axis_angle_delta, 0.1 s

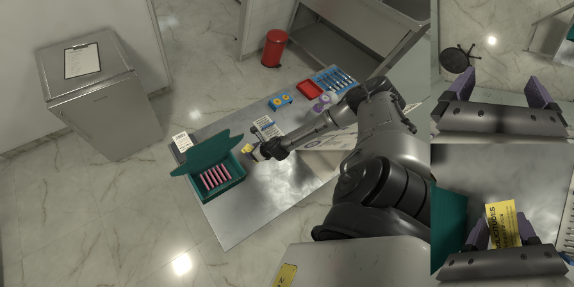R 295 -482 53, 53 -5 -85, -9 -100 0, 54. L 321 452 507, 23 -14 -96, -31 -95 6, 94. Base. Head -54 62. Camera 198 -53 874, 28 -39 -88, -81 -59 0

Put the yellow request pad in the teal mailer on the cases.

right position: 0.1 1.8 4.2; rotation: 0.00 0.00 -1.00 4.7; gripper: 4.4
left position: 0.0 0.0 0.0
base: 0.0 0.0 0.0
head: 0.1 0.0
